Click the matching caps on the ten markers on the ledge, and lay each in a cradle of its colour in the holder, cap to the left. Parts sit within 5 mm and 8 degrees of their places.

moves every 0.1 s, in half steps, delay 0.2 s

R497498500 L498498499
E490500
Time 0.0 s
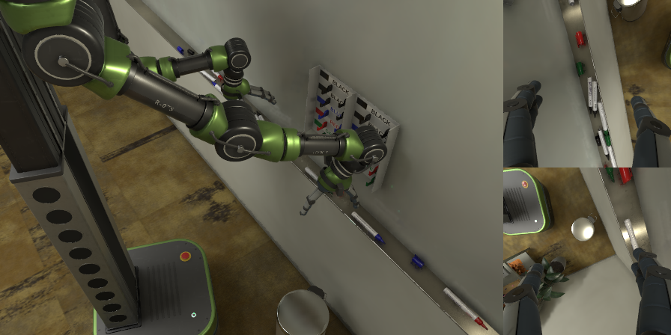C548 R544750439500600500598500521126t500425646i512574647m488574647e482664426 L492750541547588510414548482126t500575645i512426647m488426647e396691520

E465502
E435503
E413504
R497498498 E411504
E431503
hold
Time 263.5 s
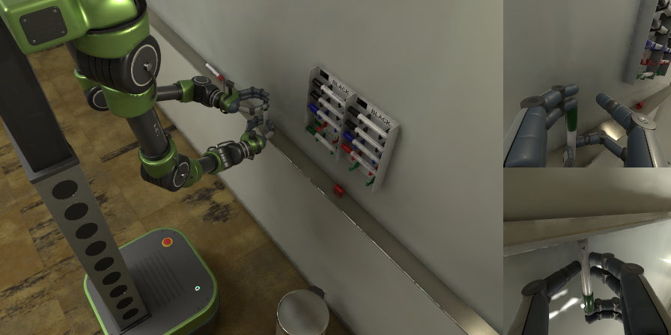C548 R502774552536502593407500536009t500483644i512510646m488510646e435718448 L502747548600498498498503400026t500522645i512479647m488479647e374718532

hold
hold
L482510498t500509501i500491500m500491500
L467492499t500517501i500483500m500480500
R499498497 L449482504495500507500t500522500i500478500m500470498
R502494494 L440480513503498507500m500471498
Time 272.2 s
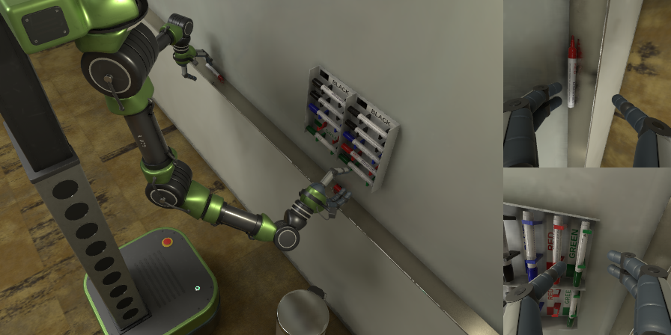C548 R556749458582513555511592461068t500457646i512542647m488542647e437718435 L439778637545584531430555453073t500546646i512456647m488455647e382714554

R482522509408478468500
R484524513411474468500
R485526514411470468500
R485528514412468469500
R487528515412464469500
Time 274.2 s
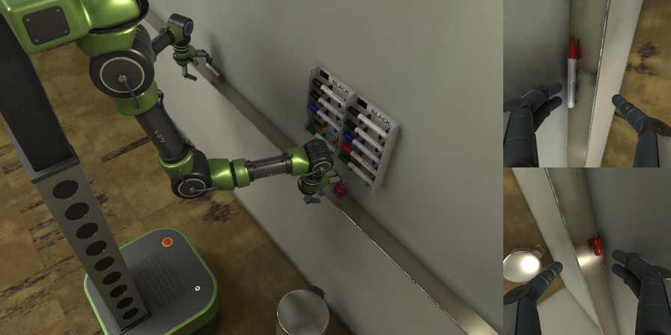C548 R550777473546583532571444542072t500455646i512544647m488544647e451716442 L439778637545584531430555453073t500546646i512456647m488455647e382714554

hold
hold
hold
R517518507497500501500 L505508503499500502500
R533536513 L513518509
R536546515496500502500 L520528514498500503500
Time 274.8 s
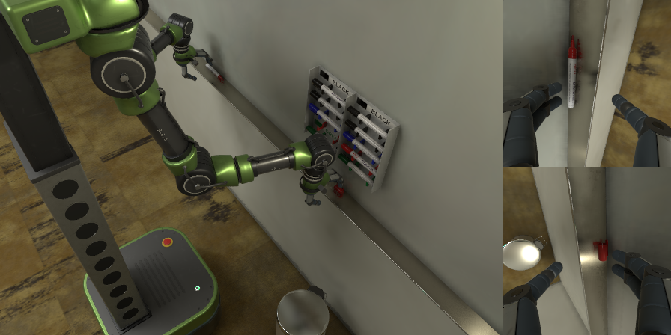C548 R550778473545584530570446547072t500455646i512544647m488544647e454715443 L439778637545584531430554453073t500546646i512456647m488455647e383714554

R523542509499500502500 L521530515
R509530504 L515532510
R499518502 L508530506
R492510502 L500524500
R488506504m500501500 L495514497
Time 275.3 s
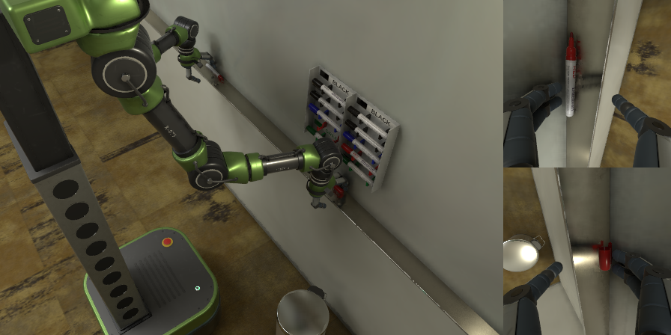C548 R555786475544585529570447547072t500455646i512544647m488544647e460713445 L443784640544585530429553453073t500546646i512456647m488455647e386711559

R483504503 L488506492
R481500504 L482502488
R479500503 L475500483i500502500
R478500504 L474500482
R477500501 L475502483i500503500m500503500
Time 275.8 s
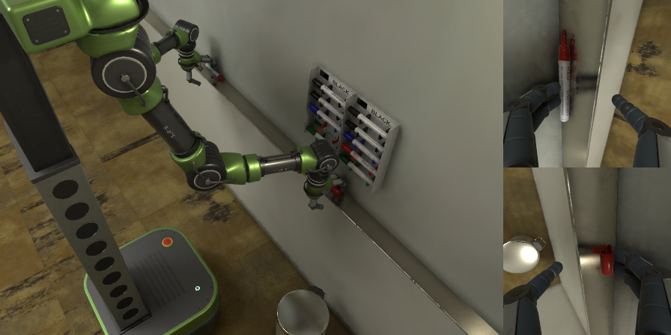C548 R552787476544585529570447547072t500455646i512544647m488544647e458713445 L442786639544585530430553453075t500546646i512453647m488453647e385712558

R477498501 L479502485i500503500
R484486499 L484494489i500503500m500503500
R491472496 L492484494i500504500m500504500
R498470496 L510478507
R501472496 L526476518i500501500m500501500
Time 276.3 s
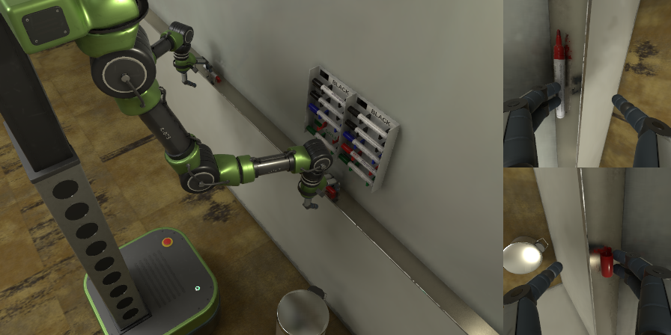C548 R548786476544585529570447547072t500455646i512544647m488545647e454715444 L437786636544585530430553453074t500546646i512455646m488455647e382714554

R502482497 L530482520i500499500m500499500
R504488498 L523488516
L512494508
L505494503i500499500m500499500
hold
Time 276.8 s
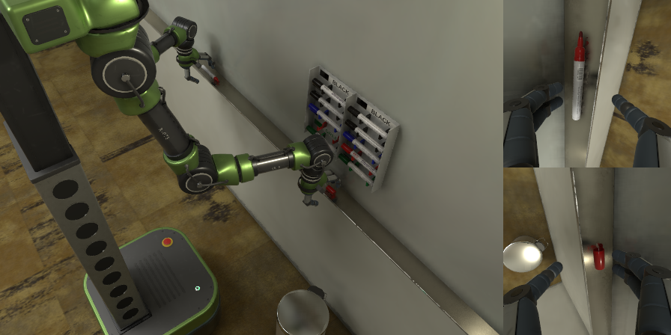C548 R549782476544585529570447547072t500455646i512544647m488545647e454715444 L442782640544585530430553453072t500546646i512456647m488456647e385712558

hold
R498498499
hold
R500498500499500502500t500504500i500496500m500495500 L498498499499500502500t500495500i500505500m500505500
L498496499497500505500
R502496501498500503500t500504500i500496500 L498494499493500510500t500495500i500505500m500505500
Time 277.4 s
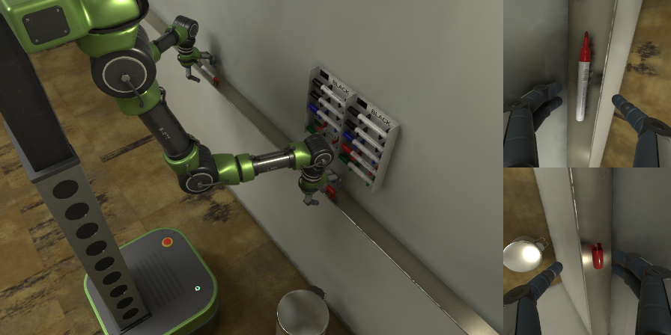C548 R549782476544585529570447547072t500455646i512544647m488544647e454715444 L442782640544585530430553453073t500546646i512456647m488456647e386712559

R502496501497500505500t500505500i500495500m500495500 L498494499492500512500t500495500i500505500m500505500
R505494503495500507500t500505500i500495500m500495500 L497492501492500512500t500499500i500501500m500501500
R507494505494500508500t500501500i500500499m500499500 L497492501492500512500t500496500i500503500m500503500
R508492506493500510500t500504499i500497499m500497499 L500500500493500510500
R507494505492500512500t500502500i500498500m500498500 L502510501
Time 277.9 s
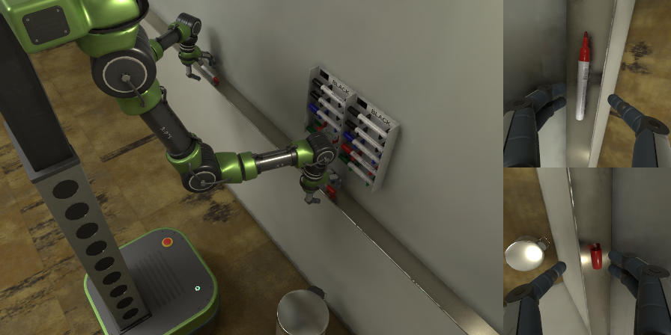C548 R549781477541587527572451549058t500462646i512537647m488537647e457714445 L442781640538589526426546450060t500539646i512462647m488462647e388710562

R507500505493500510500t500504499i500497500m500497500 L503522502i500502500
R507512505t500501500m500499500 L502528501i500501500m500501500
R505522503 L500524500t500495500i500505500m500505500
R502528501t500499500 L497516498i500505500
R500522500t500505500i500495500m500495500 L495506497499500502500t500495500i500505500m500505500
